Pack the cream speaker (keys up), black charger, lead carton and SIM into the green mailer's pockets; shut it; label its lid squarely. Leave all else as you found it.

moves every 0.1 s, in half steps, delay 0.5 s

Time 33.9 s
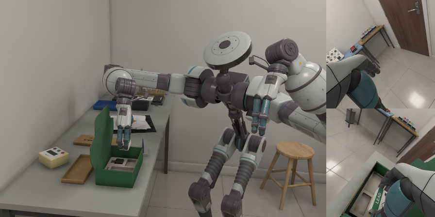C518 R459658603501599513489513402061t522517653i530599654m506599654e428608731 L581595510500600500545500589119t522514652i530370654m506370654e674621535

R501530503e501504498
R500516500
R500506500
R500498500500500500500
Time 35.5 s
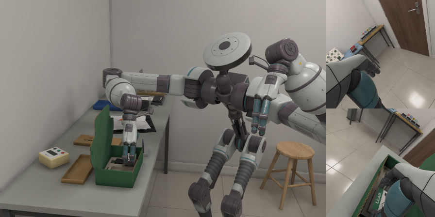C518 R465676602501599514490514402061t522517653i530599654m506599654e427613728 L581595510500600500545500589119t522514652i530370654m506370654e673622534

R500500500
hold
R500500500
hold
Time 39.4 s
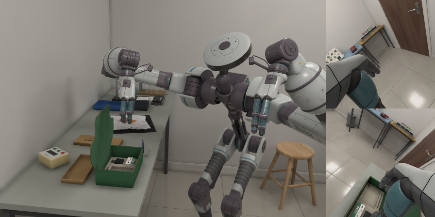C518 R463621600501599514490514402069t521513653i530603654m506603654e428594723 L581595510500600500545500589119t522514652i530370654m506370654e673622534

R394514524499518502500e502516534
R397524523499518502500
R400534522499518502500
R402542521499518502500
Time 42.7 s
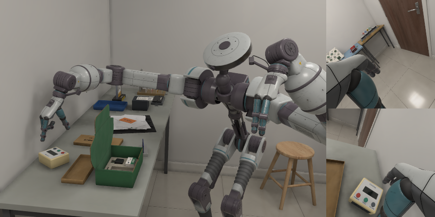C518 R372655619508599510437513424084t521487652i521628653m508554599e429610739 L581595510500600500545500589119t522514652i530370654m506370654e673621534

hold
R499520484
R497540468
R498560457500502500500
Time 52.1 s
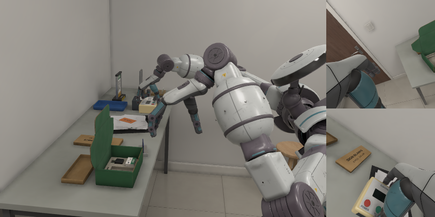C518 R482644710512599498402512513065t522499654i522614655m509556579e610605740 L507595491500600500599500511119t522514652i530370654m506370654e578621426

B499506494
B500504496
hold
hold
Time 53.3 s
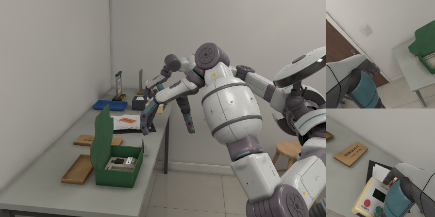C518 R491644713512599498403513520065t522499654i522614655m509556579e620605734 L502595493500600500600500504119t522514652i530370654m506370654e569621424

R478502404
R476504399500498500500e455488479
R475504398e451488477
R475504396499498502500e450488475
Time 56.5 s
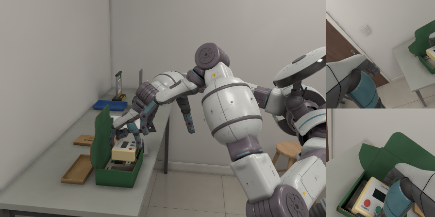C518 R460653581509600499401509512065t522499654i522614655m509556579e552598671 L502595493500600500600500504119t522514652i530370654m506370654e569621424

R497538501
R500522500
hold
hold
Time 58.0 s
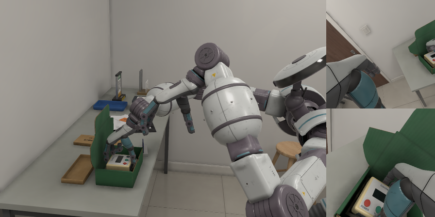C518 R454670579510600499401510512065t522499654i522614655m509556579e548606667 L502595493500600500600500504119t522514652i530370654m506370654e568621424

R499508497
R501510498
R501510498t500526500
R500508500
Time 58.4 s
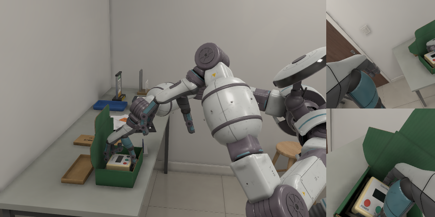C518 R454669579510600499401510512065t522499654i521614655m509556579e549606667 L502595493500600500600500504119t522514652i530370654m506370654e568621424

R500508500
R500510500t500524501
R500510500
R500510500
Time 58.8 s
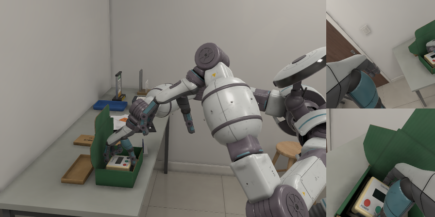C518 R454671579511599500401511513065t523499654i521614655m509556579e548606666 L502595493500600500600500504119t522514652i530370654m506370654e568621424

R500512500
R500510500
R502508501
hold
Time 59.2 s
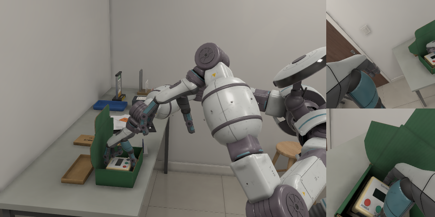C518 R454674579511599500401511513065t522500654i521615655m509556579e548608666 L502595493500600500600500504119t522514652i530370654m506370654e568621424

R500508500
hold
hold
R502502501
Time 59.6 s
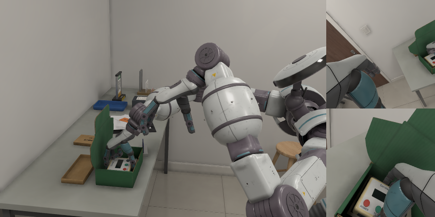C518 R454675579511599500401511513065t522500654i521615655m509556579e548608666 L502595493500600500600500504119t522514652i530370654m506370654e569621424

R501498498t499525501
R500498496
R499496493
R500498496
R501502498
R500506500
R499506502
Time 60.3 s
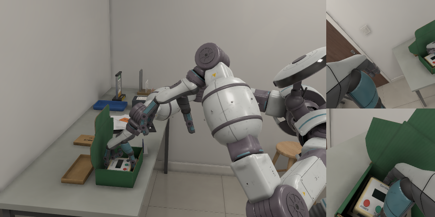C518 R454675579511599500401511513065t522500654i521615655m509556579e548608666 L502595493500600500600500504119t522514652i530370654m506370654e569621424

R501504503
R501504503
R501506503
R501508503
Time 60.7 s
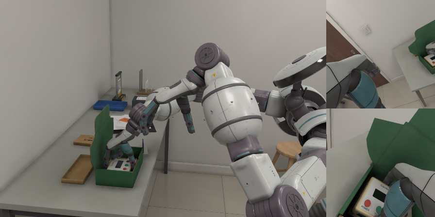C518 R454676578511599500401511513065t520500654i521615655m509556579e548609665 L502595493500600500600500504119t522514652i530370654m506370654e568621424

hold
hold
R500506500
hold
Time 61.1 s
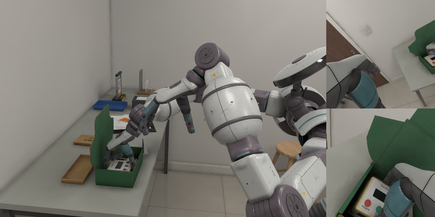C518 R454677578511599500401511512065t520500654i521615655m509556579e548609665 L502595493500600500600500504119t522514652i530370654m506370654e568621424

R502504501t502525501
Rt502522501i502478501
R499502502t502518501i501482501
Rt501513501i501487501
Rt500504501i500496501
R502500501t499500500i499500500
R500498500i499500500
R500496500t500499500
R502488501i500499500
R503476499
R504452500t500501500
R507434499
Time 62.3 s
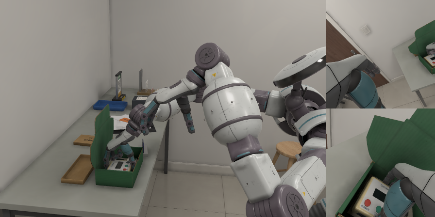C518 R454677578511599500401511512067t521499654i522617655m509556579e548609666 L502595493500600500600500504119t522514652i530370654m506370654e568621424

R513416506500504500500m500500501
R518410519497512501500t500498500i500503500m500499506
R525434547493530506500m500500507
R532472574488544508500m500500507
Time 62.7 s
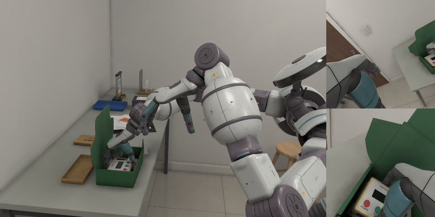C518 R454674578510599500401510513068t521498654i521617655m509556579e548608666 L502595493500600500600500504119t522514652i530370654m506370654e568621424

R536498589487552509500t500498500i500502500m500500507
R537504592487556509500m500499506
R538508590488556512500m500499505
R538508588490556513500e540500561
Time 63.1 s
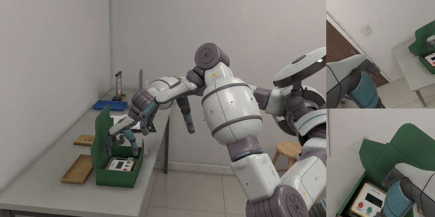C518 R457657580510600498402510516068t521498654i521617655m509555581e550600668 L502595493500600500600500504119t522514652i530370654m506370654e569621424

R540508589490556513500
R540508589491556514500
R540512589495556515500
R539510587497558516500
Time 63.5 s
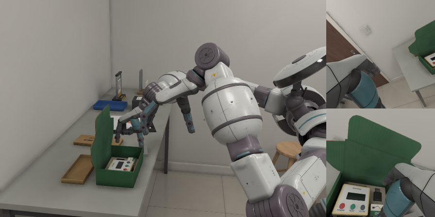C518 R464654597499599487414506550072t521495654i521621654m509555590e558599683 L502595493500600500600500504119t522514652i530370654m506370654e569621424

R538510584497558516500
R537508581500554515500
R531508567500544513500e518502519
R520506547500532509500e511488510
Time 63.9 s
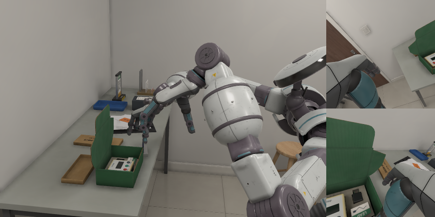C518 R472655615481597482441503580072t521495654i521621655m509554593e567600696 L502595493500600500600500504119t522514652i530370654m506370654e569621423

R511506525501518503500e504490502
hold
hold
hold
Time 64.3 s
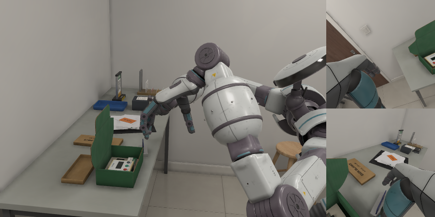C518 R479656634463592491478501598072t521495654i521621655m509554593e573603704 L502595493500600500600500504119t522514652i530370654m506370654e569621424

hold
hold
R491516505500498500500
R481536509
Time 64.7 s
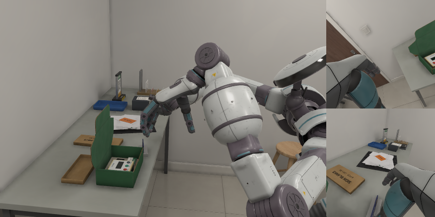C518 R482657641458591497493500600072t521495654i521621655m509554593e575602705 L502595493500600500600500504119t522514652i530370654m506370654e569621424

R478552510499498502500
R481558507501496503500
R489554506
R495548502500500500500
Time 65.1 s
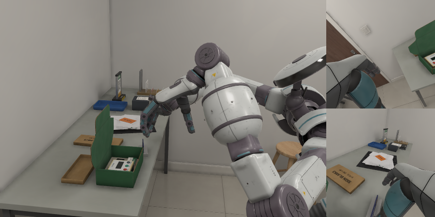C518 R482657641458591497493500600072t521495654i521621655m509554593e575602705 L502595493500600500600500504119t522514652i530370654m506370654e569621424

R498538499
R500532500
R500518500
R500506500
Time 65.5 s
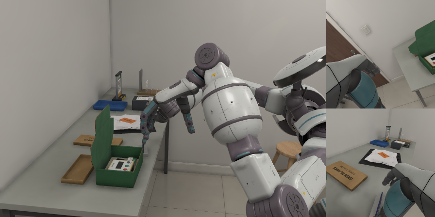C518 R478668643458591496490500600072t521495654i521621655m509554593e574607705 L502595493500600500600500504119t522514652i530370654m506370654e569621424

hold
hold
Rt500502500i500496500
Rt500505500i500493500
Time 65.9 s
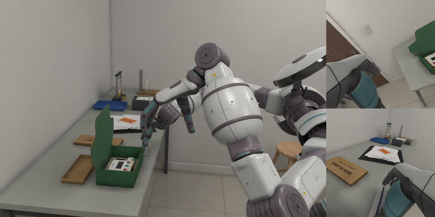C518 R477676643458591496491500600072t521495654i521621655m509554593e573611705 L502595493500600500600500504119t522514652i530370654m506370654e569621424

Rt500508500i500491500
Rt500510500i500490500
Rt500510500i500490500
Rt500509500i500495500
Rt500499500i500498500
Rt500502500i501494500m500500497
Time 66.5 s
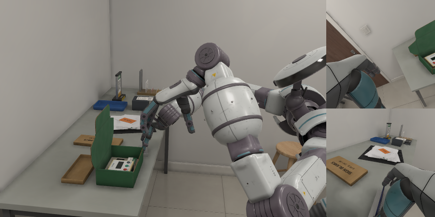C518 R477676643458591496491500600067t521498654i521617655m509554593e573612705 L502595493500600500600500504119t522514652i530370654m506370654e569621424

R503496499t500505500i501491500m500499496
R503480499m500500496
R500460500t500510500i500491500m500500496e504472502
R500434500m500500496e505464503
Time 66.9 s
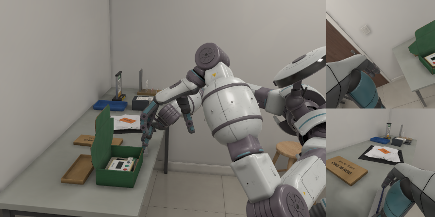C518 R477676643458591496491500600055t521506654i521609654m509554593e573612705 L502595493500600500600500504119t522514652i530370654m506370654e569621424

R500416496t501509500m500500496e504460500
R490412480m500500496
R477420459
R464448430498502499500m500500496e453454439
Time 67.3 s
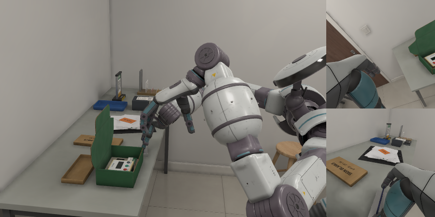C518 R477674642458591496491500600055t521505653i521607654m509554588e573611705 L502595493500600500600500504119t522514652i530370654m506370654e569621424

R454476410500504500500e440444410
R450492399500506500500e435442393
R450496399500510500500t500509500m500502498e438456387
R453496401500512500500e443460381
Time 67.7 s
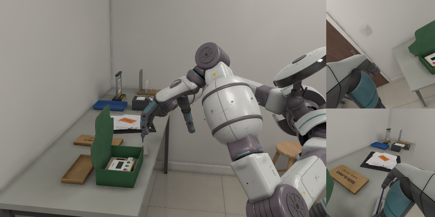C518 R476656640458591496491500600055t522505653i521607654m509554583e573603704 L502595493500600500600500504119t522514652i530370654m506370654e568621424

R453500401500512500500e448472379
R451498400500512500500e453490379
R451504400500512500500e460490373
R453506401500512500500e468490370
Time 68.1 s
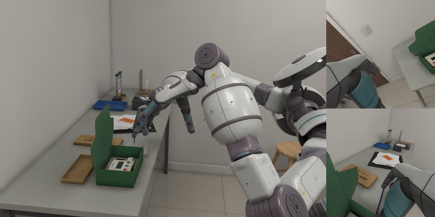C518 R466651621458591497494500600055t522505653i521607654m509554580e561592686 L502595493500600500600500504119t522514652i530370654m506370654e568621424

R456502405499510502500e472506379
R466506425499506502500
R475508449
R487504476
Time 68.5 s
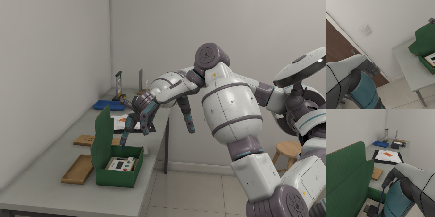C518 R456651600459591502504500600056t522505653i521607654m509556579e550586660 L502595493500600500600500504119t522514652i530370654m506370654e568621424

hold
hold
hold
R487508509489500499500
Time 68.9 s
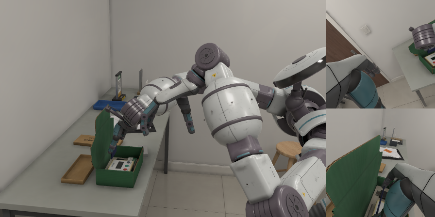C518 R447652581459591504511500599056t521505653i521607654m509556579e544587635 L502595493500600500600500504119t522514652i530370654m506370654e568622424

R476520520478502499500
R470534526474502499500
R473544525474500499500
R480546515482500501500
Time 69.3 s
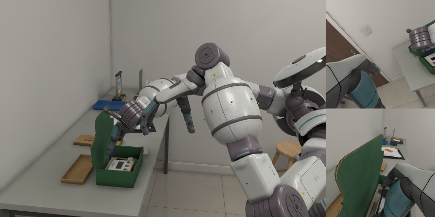C518 R446652580458591504511501599056t521505653i521607654m509556579e543588631 L502595493500600500600500504119t522514652i530370654m506370654e568622424

R490546507493500501500
R496542500
R498534499t499509500i502491500
R500520500
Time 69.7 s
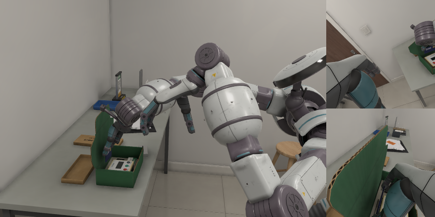C518 R441658583459591491512515598056t521505653i521607654m509556579e543592636 L502595493500600500600500504119t522514652i530370654m506370654e568622424

hold
hold
R500498500
hold
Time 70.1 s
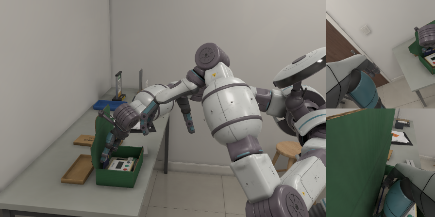C518 R439667584459590486511521597056t521505653i521607654m509556579e542599640 L502595493500600500600500504119t522514652i530370654m506370654e568622424

R498504499498500499500
R501508498
R500510500
R500508500t501509501
R500506500
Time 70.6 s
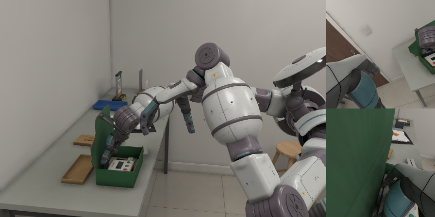C518 R439669584459590486511521597056t520505653i522607654m509556579e542600640 L502595493500600500600500504119t522514652i530370654m506370654e568622424

R500504500
R500506500
R500508500
R500500500
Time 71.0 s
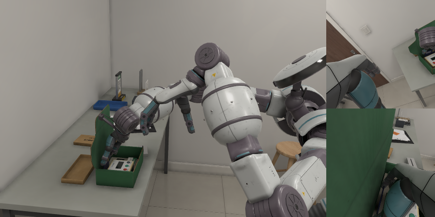C518 R439670584459590485511521597056t520505653i522607654m509556579e542601640 L502595493500600500600500504119t522514652i530370654m506370654e568622424

Rt501510500i499493500
hold
hold
R500498500
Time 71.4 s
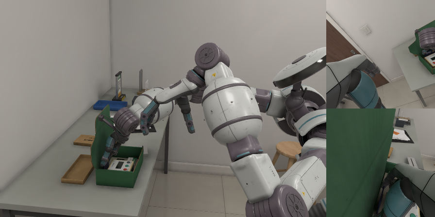C518 R439671584459590485511521597056t521505653i522606654m509556579e541601640 L502595493500600500600500504119t522514652i530370654m506370654e568622424

hold
hold
R500496500
R500494500
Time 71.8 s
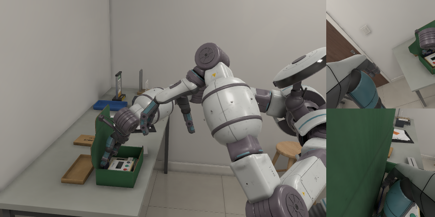C518 R439671584459590485511521597056t521505653i521607654m509556579e541601640 L502595493500600500600500504119t522514652i530370654m506370654e568622424

R501498498
R499504497500498500500
R498506499
R499506502
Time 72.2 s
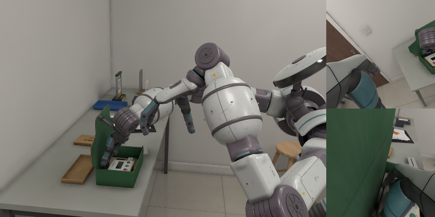C518 R439671584459590485511521597056t521505653i521607654m509556579e542601640 L502595493500600500600500504119t522514652i530370654m506370654e568622424

R500506500
R500508500
R500508500
R500508500
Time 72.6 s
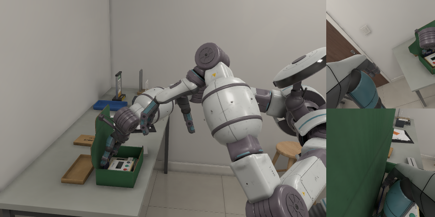C518 R439670584459590485511521597056t521505653i521607654m509556579e542601640 L502595493500600500600500504119t522514652i530370654m506370654e568622424

hold
hold
hold
R500500500503500499500
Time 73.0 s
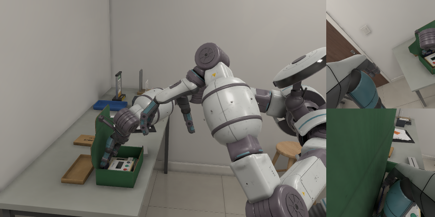C518 R439672584459590485511521597056t521505653i521607654m509556579e541602640 L502595493500600500600500504119t522514652i530370654m506370654e568622424

R500504500510502498500
R499506497514502498500
R500506496516500499500
R498506495516500499500
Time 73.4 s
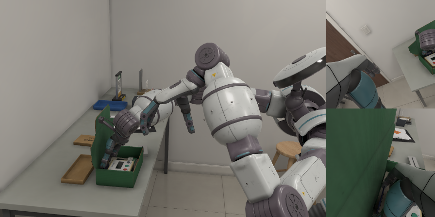C518 R439673584459590485511521597056t521505653i521607654m509556579e541602640 L502595493500600500600500504119t522514652i530370654m506370654e568622424

R498506495514500498500
R499508493514500498500
R500508491513500500500
R502508492511500501500
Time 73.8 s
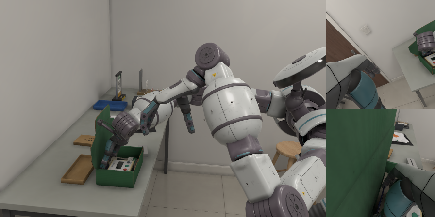C518 R439674583460591492511514598056t522505653i521607654m509556579e541602636 L502595493500600500600500504119t522514652i530370654m506370654e568622424

R499508497e498514490
R498510499e498518499
R500512500
R501514498t499509501i501491501
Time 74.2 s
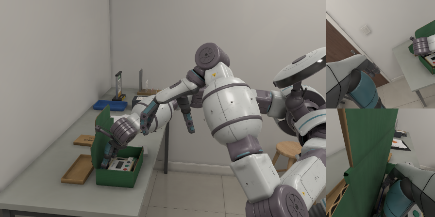C518 R438675582461592501511503599056t522505653i521607654m509556579e540603629 L502595493500600500600500504119t522514652i530370654m506370654e568622424

R498498499
hold
hold
hold
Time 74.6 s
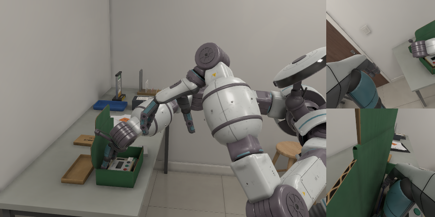C518 R438676582461592504511500599056t522505653i521607654m509556579e540605626 L502595493500600500600500504119t522514652i530370654m506370654e568621424

hold
hold
hold
R502500501
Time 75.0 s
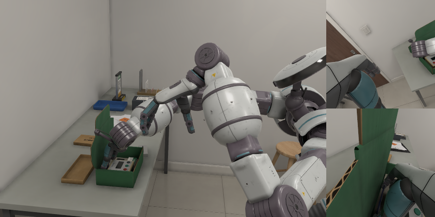C518 R438676582461592504511500599056t521505654i521607655m509556579e540605626 L502595493500600500600500504119t522514652i530370654m506370654e568622424

hold
hold
hold
Rt501506500i501495500
Rt500501500i500499500
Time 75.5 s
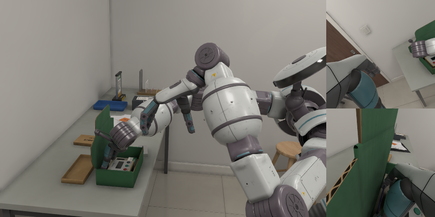C518 R438676582461592504511500599056t521505654i521607655m509556579e540606626 L502595493500600500600500504119t522514652i530370654m506370654e568622424

R500498500t500499500i500501500
hold
Rt500499500i500501500
Rt500499500i500501500
Rt500498500i500502500
